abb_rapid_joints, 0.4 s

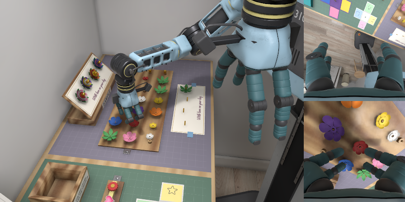R joints 23 30 -31 88 -143 94 100, 472 -244 31, 0 0 -100, -26 97 0, 38, tips 19 -27 112, 19 27 111, -19 27 111, -19 -27 111. L joints 140 63 -105 124 -54 103 -28, 330 220 440, 0 0 -100, 0 -100 0, 112, tips 19 66 131, 19 -66 131, -19 -66 131, -19 66 131. Torso joints 787. Base. Camera 534 523 715, -15 -77 -62, -98 20 -2
T_ROB_R: MoveAbsJ [23.3,30.2,-31.2,87.9,-142.8,94.0,100.3], vmax, fine, tool0;
T_ROB_R: g_MoveTo 37.5;
T_ROB_R: Set_thumb [18.6,-27.0,111.6];
T_ROB_R: Set_index [18.6,26.7,110.9];
T_ROB_R: Set_middle [-18.6,26.9,111.5];
T_ROB_R: Set_ring [-18.6,-26.9,111.5];
T_ROB_L: MoveAbsJ [140.2,63.1,-104.5,124.2,-54.3,102.8,-27.7], vmax, fine, tool0;
T_ROB_L: g_MoveTo 111.7;
T_ROB_L: Set_thumb [18.6,66.1,131.0];
T_ROB_L: Set_index [18.6,-66.1,131.0];
T_ROB_L: Set_middle [-18.6,-66.1,131.0];
T_ROB_L: Set_ring [-18.6,66.1,131.0];
Set_torso [786.6];
Set_base [0.0,0.0,0.0];

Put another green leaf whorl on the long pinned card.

T_ROB_R: MoveAbsJ [43.2,14.2,-39.3,56.0,-145.0,86.6,94.4], vmax, fine, tool0;
T_ROB_R: g_MoveTo 37.7;
T_ROB_R: Set_thumb [18.6,-27.1,111.6];
T_ROB_R: Set_index [18.6,27.2,110.8];
T_ROB_R: Set_middle [-18.6,27.1,111.6];
T_ROB_R: Set_ring [-18.6,-27.1,111.6];
T_ROB_L: MoveAbsJ [140.2,63.3,-104.5,124.4,-54.3,102.8,-27.7], vmax, fine, tool0;
Set_base [-0.2,0.1,0.0];
